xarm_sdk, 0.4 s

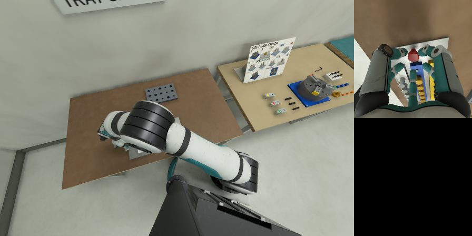R 69 584 78, 0 1 -100, 85 -52 0, 49, tips 0 -33 147, 31 -10 147, 19 26 147, -19 26 147, -30 -10 147. Base. Head 18 66. Camera -3 210 875, 39 12 -91, 30 -95 0
arm.set_servo_cartesian([69.2, 584.2, 78.2, -179.8, -0.3, 58.7])
arm.set_gripper_position(265)
arm.move_thumb(0.0, -33.2, 146.8)
arm.move_index(30.7, -10.4, 146.8)
arm.move_middle(19.1, 26.0, 146.7)
arm.move_ring(-18.8, 26.4, 147.0)
arm.move_little(-30.5, -9.8, 146.8)
base.move(0.0, 0.0, 0.0)
head.move(17.6, 65.7)

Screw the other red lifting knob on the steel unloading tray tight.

arm.set_servo_cartesian([69.4, 554.7, 168.1, -179.8, -0.2, 58.7])
arm.set_gripper_position(446)
arm.move_thumb(0.0, -50.8, 146.8)
arm.move_index(48.0, -15.3, 146.9)
arm.move_middle(29.6, 41.1, 146.5)
arm.move_ring(-29.7, 40.6, 146.9)
arm.move_little(-47.8, -15.1, 146.7)
base.move(0.0, -0.1, 0.0)
